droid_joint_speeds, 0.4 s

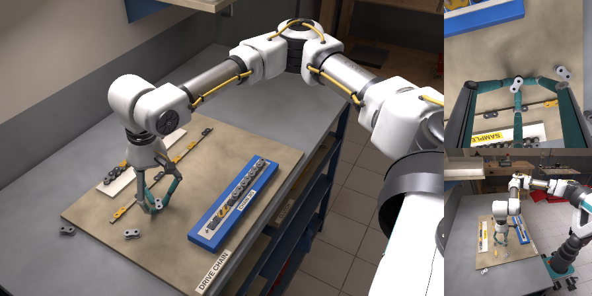R joints 98 36 -93 113 91 -88 29, 564 -84 24, 0 0 -100, 68 73 0, 19, tips 0 -16 200, 14 8 199, -14 8 200. Torso joints 273. Base. Camera 104 314 694, 43 -63 -65, -84 -54 -3

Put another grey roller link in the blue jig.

[0.03, 0.01, 0.03, 0.03, 0.04, -0.03, 0.06, 0.99, 0.000, 0.004, -0.001, -0.005, -0.002, -0.002, 0.004, -0.002, -0.002, 0.000, 0.000, 0.000, 0.000]
